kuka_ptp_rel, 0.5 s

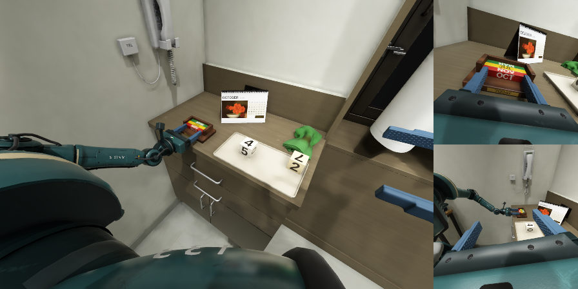R joints 20 31 8 131 -72 75 -39, 357 -120 280, 16 98 -7, 97 -14 18, 110. L joints 31 72 -69 97 -78 -34 -28, 549 384 29, 99 -16 -5, -16 -99 0, 74. Torso joints 361. Base. Head 27 43. Camera 103 38 455, 66 33 -68, 45 -89 0

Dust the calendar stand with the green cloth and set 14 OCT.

R: PTP_REL {A1 0.00, A2 0.02, A3 0.05, A4 0.10, A5 0.01, A6 -0.01, A7 0.08}
L: PTP_REL {A1 3.88, A2 9.84, A3 1.61, A4 15.48, A5 27.55, A6 5.98, A7 -22.98}
L: GRIP(78.4)
